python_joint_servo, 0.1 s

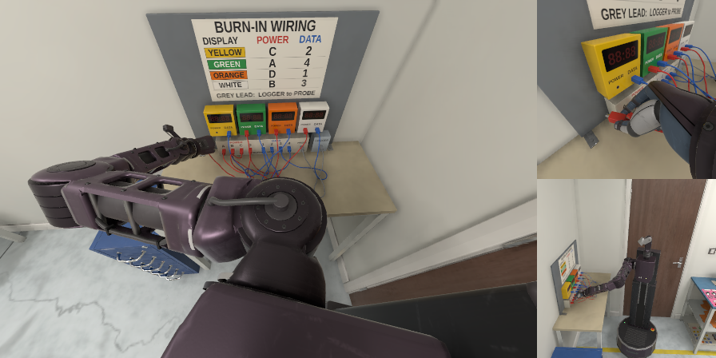R joints 88 -4 119 91 -128 -8 103, 429 -556 132, 47 -52 -72, -74 -67 0, 5, tips 13 26 105, 13 48 106, 5 38 52, -9 36 47, -18 35 43. Torso joints 696. Base. Head -78 52. Camera 67 -75 610, 13 -60 -79, -98 -21 0
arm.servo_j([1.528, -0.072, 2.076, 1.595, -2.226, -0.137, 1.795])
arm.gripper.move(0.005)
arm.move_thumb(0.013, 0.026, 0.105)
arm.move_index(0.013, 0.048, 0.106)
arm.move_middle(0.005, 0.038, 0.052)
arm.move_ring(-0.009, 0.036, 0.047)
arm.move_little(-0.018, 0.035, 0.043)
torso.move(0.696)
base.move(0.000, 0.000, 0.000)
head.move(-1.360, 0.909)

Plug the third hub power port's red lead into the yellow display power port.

arm.servo_j([1.467, -0.094, 1.940, 1.541, -2.346, -0.376, 2.064])
arm.gripper.move(0.000)
arm.move_thumb(0.016, 0.048, 0.096)
arm.move_index(0.018, 0.027, 0.096)
arm.move_ring(-0.009, 0.035, 0.047)
arm.move_little(-0.018, 0.034, 0.043)
torso.move(0.694)
